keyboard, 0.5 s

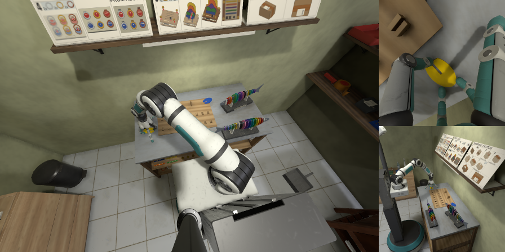R -323 882 491, -2 100 0, -99 -2 -12, 66, tips 0 -42 146, 112 -36 130, 24 33 146, -24 33 146, -111 -36 131. Base. Head -14 59. Camera 896, 0 86 51, 100 0 0

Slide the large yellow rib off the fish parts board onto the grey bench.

> a1 s1 z3 thumb 0 -6 2 index 4 -1 -4 middle 3 4 1 ring -4 5 1 little -6 -2 -5
